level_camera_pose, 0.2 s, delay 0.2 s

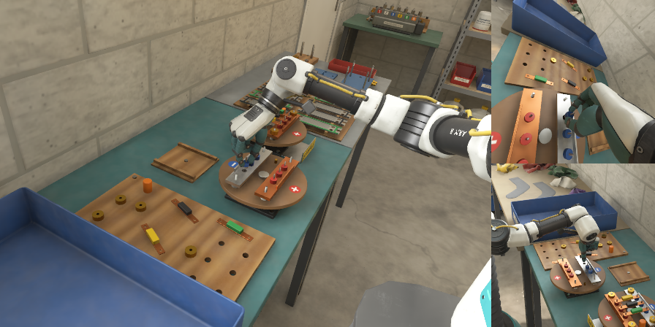R 61 498 745, 0 100 0, -83 0 -56, 4, tips 16 33 124, 17 59 125, 7 45 63, -10 43 55, -22 42 50. Base. Camera 598, 7 56 82, 99 -12 0
R515625436500600500417500444004t500500500i500500500m500500500r500500500l500500500 B500500500

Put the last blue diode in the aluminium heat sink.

R515625436500600500417500444000t502517494i502482493m500499501
